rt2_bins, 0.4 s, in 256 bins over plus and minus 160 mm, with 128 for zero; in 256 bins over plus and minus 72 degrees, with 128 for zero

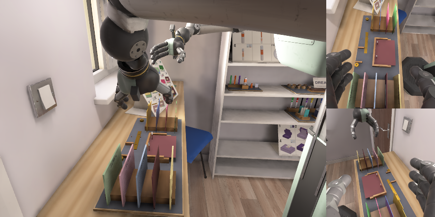R 521 -200 332, 30 89 -34, 95 -30 4, 101, tips 0 -61 146, 23 57 147, 0 57 147, -23 57 147. L 556 144 275, -1 -71 -71, -100 3 -1, 100, tips 0 61 146, 23 -57 147, 0 -57 147, -23 -57 147. Base. Camera 473 642 455, 7 -92 -38, -100 -7 0

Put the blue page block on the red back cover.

0 153 154 94 102 137 146 74 128 132 129 128 124 128 128 124 128 128 124 128 136 126 121 128 129 129 74 128 124 129 128 132 128 128 132 128 128 132 128 128 128 128
